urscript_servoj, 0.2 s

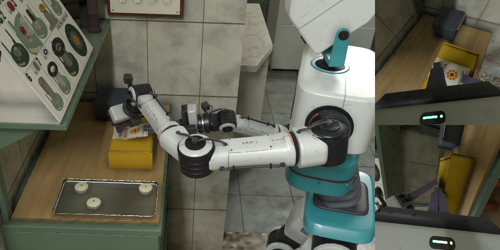R joints 9 -1 -33 108 -24 -39 116, 590 5 93, 95 28 -16, -15 -5 -99, 0. L joints 82 23 -82 71 77 -55 8, 679 30 95, 46 -41 -79, -66 -75 0, 0. Torso joints 358. Base. Camera 133 1212 964, 22 -81 -55, -96 -28 3
servoj([0.1648, -0.0140, -0.5771, 1.8820, -0.4248, -0.6857, 2.0286]) # right
rq_move(255) # right
servoj([1.4393, 0.3965, -1.4232, 1.2363, 1.3429, -0.9598, 0.1367]) # left
rq_move(255) # left
set_torso([0.358])
set_base([0.000, 0.000, 0.0000])

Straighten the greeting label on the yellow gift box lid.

servoj([0.1697, -0.0109, -0.5794, 1.8817, -0.4234, -0.6903, 2.0338]) # right
rq_move(229) # right
servoj([1.4356, 0.3930, -1.4365, 1.2276, 1.3448, -0.9452, 0.1341]) # left
set_torso([0.359])
